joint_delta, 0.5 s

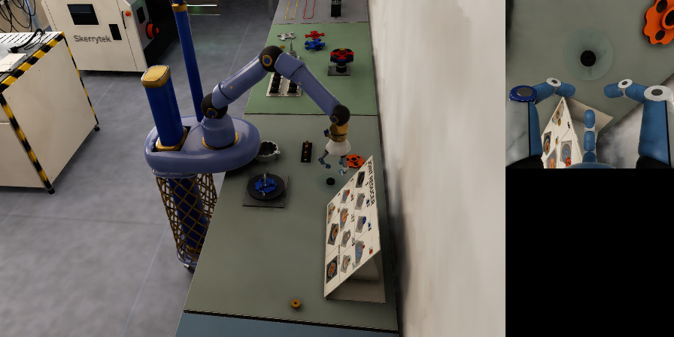R joints 0 44 -26 85 22 56 -32, 568 -151 110, -1 0 -100, 100 1 -1, 46, tips 0 -31 132, 26 16 132, -27 15 133. Torso joints 586. Base. Camera 550 -1480 1249, -18 74 -65, 98 16 -9

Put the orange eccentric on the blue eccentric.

R541719529118510641595501t500500500i500500500m500500500 B500500500
